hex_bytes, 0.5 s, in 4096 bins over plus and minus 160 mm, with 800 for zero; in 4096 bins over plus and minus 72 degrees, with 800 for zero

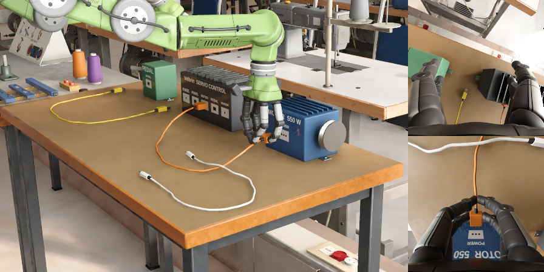R 114 512 1527, -6 100 -4, -56 0 83, 0, tips 18 -2 146, 18 6 148, -18 17 146, -18 -18 146. L -70 378 2059, 44 86 27, 75 -19 -63, 126, tips 18 74 147, 18 -74 147, -18 -74 147, -18 74 147. Base. Camera 573, -1 31 95, 100 3 0

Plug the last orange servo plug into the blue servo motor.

7E0800809800800800FFF8008008008008008008008008008008008007FE8007FB800800800000800800800800800800800800800800800800800800800
